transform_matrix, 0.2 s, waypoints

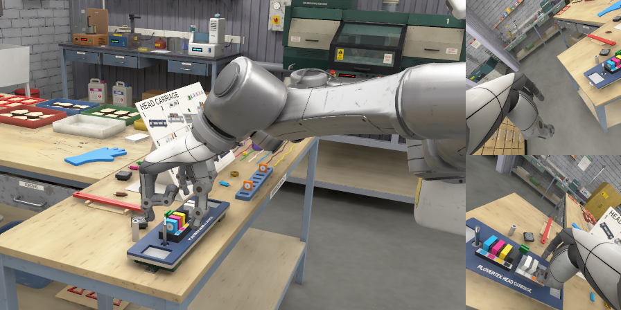R 614 152 101, 1 -1 -100, 100 6 1, 13, tips 16 33 132, 16 78 135, 7 48 69, -11 46 60. L 433 511 229, 0 0 -100, -97 -24 0, 37, tips 13 -14 134, 16 -88 136, 7 -47 80, -11 -43 71. Base. Camera 54 1060 551, 43 -85 -31, -88 -47 5
right matrix: -0.059 0.998 0.006 0.614 0.998 0.059 -0.008 0.152 -0.008 0.006 -1.000 0.101; gripper: 0.013; thumb: 0.016 0.033 0.132; index: 0.016 0.078 0.135; middle: 0.007 0.048 0.069; ring: -0.011 0.046 0.060
left matrix: 0.239 -0.971 0.000 0.433 -0.971 -0.239 -0.001 0.511 0.001 0.000 -1.000 0.229; gripper: 0.037; thumb: 0.013 -0.014 0.134; index: 0.016 -0.088 0.136; middle: 0.007 -0.047 0.080; ring: -0.011 -0.043 0.071
base: 0.000 0.000 0.000

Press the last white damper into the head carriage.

right matrix: -0.059 0.998 0.005 0.614 0.998 0.059 -0.008 0.109 -0.008 0.004 -1.000 0.124; gripper: 0.027; thumb: 0.014 0.022 0.134; index: 0.016 0.083 0.136; middle: 0.007 0.047 0.074; ring: -0.011 0.045 0.067
left thumb: 0.013 -0.013 0.134; index: 0.016 -0.088 0.135
